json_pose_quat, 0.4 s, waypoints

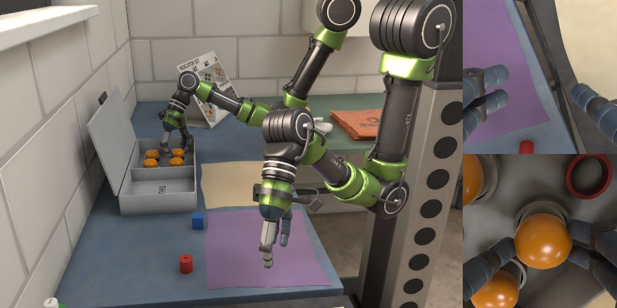R 597 -250 53, 0 0 -100, -71 -70 0, 39, tips 0 -27 144, 12 29 146, -12 29 146. L 376 397 119, 0 0 -100, 43 90 0, 52, tips 0 35 146, 12 -34 146, -12 -34 146. Base. Camera 502 1003 594, -7 -91 -41, -100 8 -1
{"right": {"position": [0.597, -0.250, 0.053], "rotation": [0.002, 0.923, -0.385, 0.000], "gripper": 0.039, "thumb": [0.000, -0.027, 0.144], "index": [0.012, 0.029, 0.146], "middle": [-0.012, 0.029, 0.146]}, "left": {"position": [0.376, 0.397, 0.119], "rotation": [0.001, 0.222, 0.975, 0.002], "gripper": 0.052, "thumb": [0.000, 0.035, 0.146], "index": [0.012, -0.034, 0.146], "middle": [-0.012, -0.034, 0.146]}, "base": [0.000, 0.000, 0.000]}

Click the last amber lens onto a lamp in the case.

{"right": {"position": [0.596, -0.249, 0.045], "rotation": [0.001, 0.923, -0.385, -0.001], "gripper": 0.024, "thumb": [0.000, 0.000, 0.134], "index": [0.012, 0.005, 0.139], "middle": [-0.012, 0.005, 0.139]}, "left": {"position": [0.376, 0.398, 0.119], "gripper": 0.053}}
